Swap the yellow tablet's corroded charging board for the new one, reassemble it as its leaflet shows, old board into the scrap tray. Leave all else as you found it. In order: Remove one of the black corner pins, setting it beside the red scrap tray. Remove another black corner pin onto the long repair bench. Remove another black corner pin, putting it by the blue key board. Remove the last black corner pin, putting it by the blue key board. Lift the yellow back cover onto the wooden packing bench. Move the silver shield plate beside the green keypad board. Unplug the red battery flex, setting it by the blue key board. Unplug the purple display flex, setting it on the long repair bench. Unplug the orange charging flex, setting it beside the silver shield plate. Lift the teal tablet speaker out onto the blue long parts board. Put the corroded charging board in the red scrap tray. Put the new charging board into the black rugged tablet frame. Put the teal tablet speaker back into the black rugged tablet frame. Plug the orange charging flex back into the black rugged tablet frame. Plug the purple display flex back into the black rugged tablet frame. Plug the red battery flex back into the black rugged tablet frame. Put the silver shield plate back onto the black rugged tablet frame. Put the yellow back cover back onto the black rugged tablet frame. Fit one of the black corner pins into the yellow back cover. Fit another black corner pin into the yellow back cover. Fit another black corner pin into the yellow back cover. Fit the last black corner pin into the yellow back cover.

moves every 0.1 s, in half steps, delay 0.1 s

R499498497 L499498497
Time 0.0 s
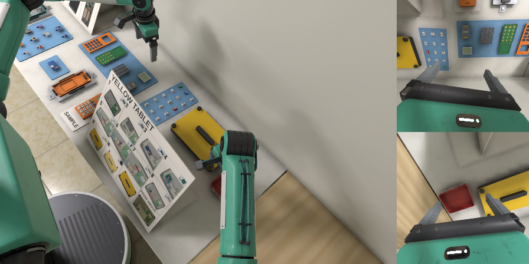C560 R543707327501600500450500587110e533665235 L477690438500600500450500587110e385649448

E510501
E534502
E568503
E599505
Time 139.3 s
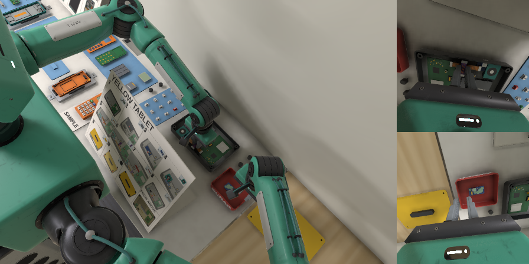C560 R564719317500600500434500575020e560645225 L527733366500600500434500575011e463650428

hold
L497498501
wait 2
L497498501500500500510
L497498501500500500509
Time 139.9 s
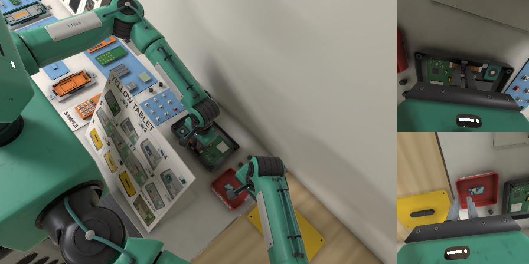C560 R564719317500600500434500575020e560645225 L527733367500600500434500575020e463650428

hold
hold
L498494499
L496488500
L496486500
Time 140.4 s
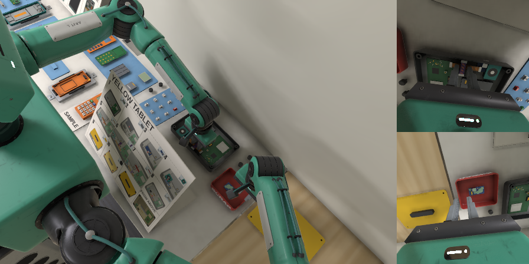C560 R564719317500600500434500575020e560645225 L527732366500600500434500575020e463649428

hold
hold
L497498501500500500480
hold
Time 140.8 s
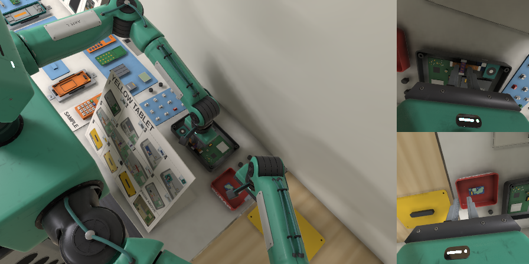C560 R564719317500600500434500575020e560645225 L527731366500600500434500575020e463649428

hold
hold
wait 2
L499506502
L499516502
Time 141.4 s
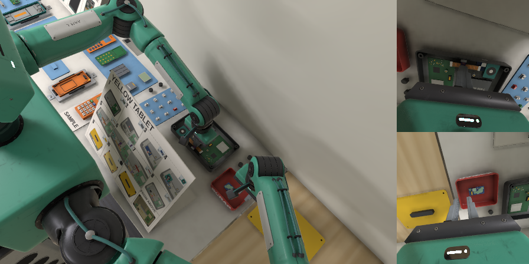C560 R564719317500600500434500575020e560645225 L527731367500600500434500575000e463649428

L498520499e508506491
L497516498e508506491
L497516498
hold
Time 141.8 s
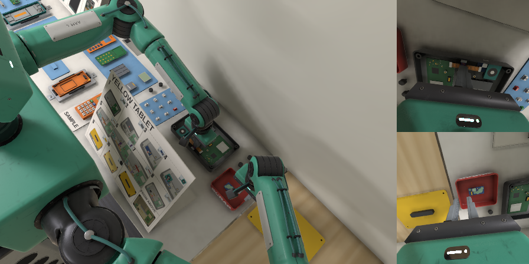C560 R563719316500600500434500575020e560645225 L527733367500600500433500575000e463649428

L497506498
L497498498
L497496498
L497496498500500500500
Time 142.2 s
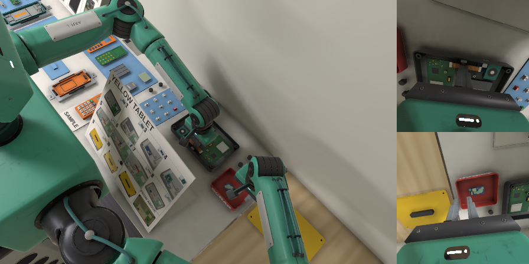C560 R564719317499600500434500575020e560645225 L527733367500600500434500575000e463649428

hold
hold
L497478501
L496460507
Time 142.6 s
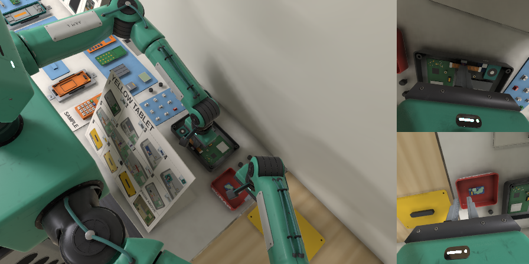C560 R564719317500600500434500575020e560645225 L527732366500600500434500575000e463648428

L488452528500508500500
L477454554500516500520
L469470579500522500500e447478552
L463490597500526500500e440488553
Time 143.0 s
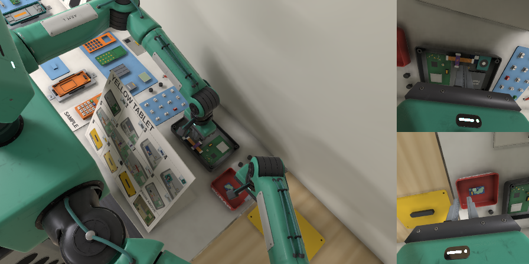C560 R564719317500600500434500575020e560645225 L524723374500600500440500580019e456643436

L460500605500528500500e431494556
L460500602500528500500e432496550
Re503496502 L461498600500528500500e433494546
L460500602500530500500e430498542
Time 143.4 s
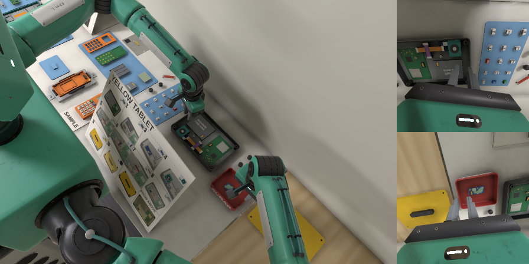C560 R564719317500600500434500575020e560644225 L516722397500600500458500591020e440641448

Re502506504 L461498603500530500500e433500537
L461498603502528501500e431498533
L460500602502528501500e437500527
L461498600500528500500e439500524
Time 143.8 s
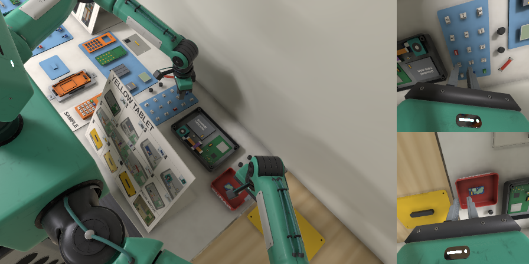C560 R564719317500600500434500575020e560645225 L508723419500600500479500598020e425641455

L461498600500528500500e441500520
L460502597500528500500e446502516
L467516583503524499500
L476528563501518498500
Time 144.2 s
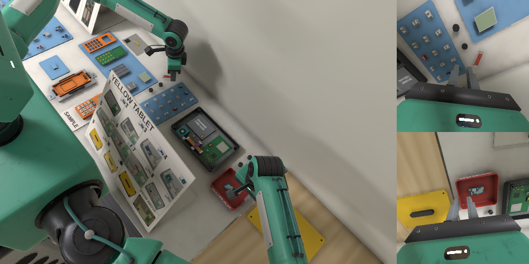C560 R564719317500600500434500575020e560645225 L500723440500600500499500600020e412641459

L487540534500510500500
L494540513
L497524501
hold
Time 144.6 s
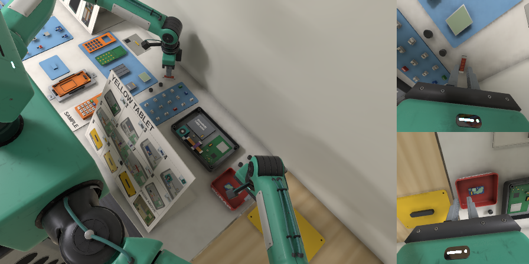C560 R564719317500600500434500575020e560645225 L498731447500600500506500600020e411645460

hold
L498498499
hold
hold
hold
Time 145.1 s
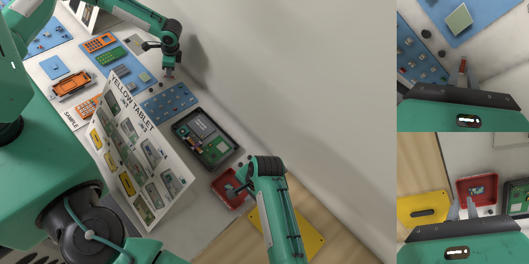C560 R564719317500600500434500575020e560645225 L498731447500600500506500600020e411645460

L499498497
hold
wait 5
L497512501
L497524501
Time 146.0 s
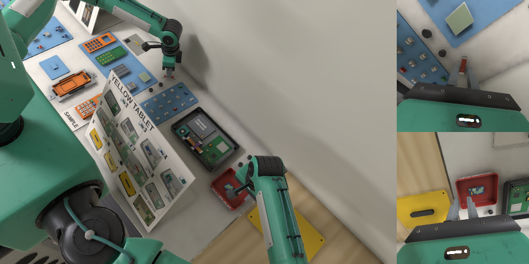C560 R564719317500600500434500575020e560645225 L498732446500600500506500600020e411646460

L497522501
L498514499
L498506499
hold
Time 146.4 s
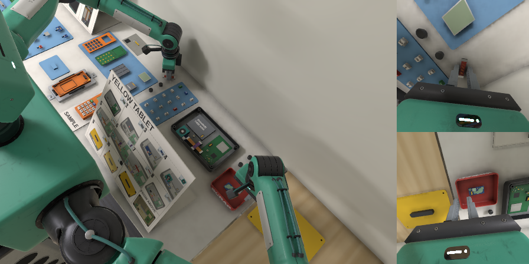C560 R564719317500600500434500575020e560645225 L498736447500600500506500600020e412648459

hold
L498498499500500500480
hold
hold
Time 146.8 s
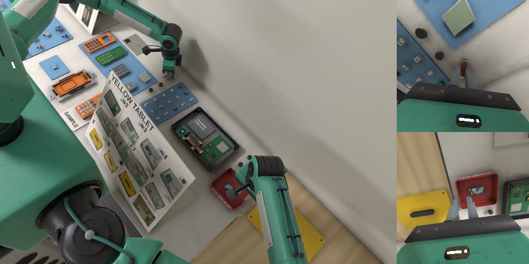C560 R564719317500600500434500575020e560645225 L498736447500600500506500600011e412648459

hold
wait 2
L497480501e500486500
L499460497500502500500e497476501
L506442483500504500500e507470500
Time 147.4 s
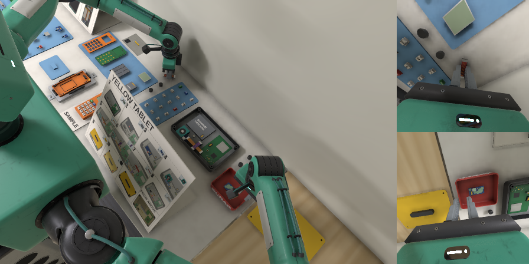C560 R564719317500600500434500575020e560644225 L498732447500600500506500600011e412645459

L514438464500508500500
L530452439500518500500
L543474416500528500500
L547492407500530500500e573500476
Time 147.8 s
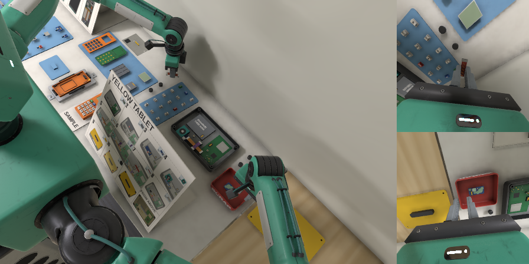C560 R564719317500600500434500575020e560645225 L506722432500600500522500598011e419641457

L548498405500528500500e572502473
L546498404500528500500e575504468
L545498406498528499500e572506466
L546498404499530497500e572506462
